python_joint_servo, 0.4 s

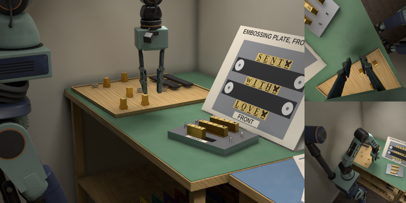R joints 23 31 6 124 -5 26 -86, 407 -119 99, 1 1 -100, -95 30 0, 32. Torso joints 412. Base. Camera -292 -1476 498, 44 85 -28, 89 -46 -2
arm.servo_j([0.406, 0.536, 0.102, 2.162, -0.089, 0.446, -1.501])
arm.gripper.move(0.032)
torso.move(0.412)
base.move(0.000, 0.000, 0.000)

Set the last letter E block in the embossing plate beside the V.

arm.servo_j([0.071, 0.501, 0.048, 2.231, 0.004, 0.402, -1.050])
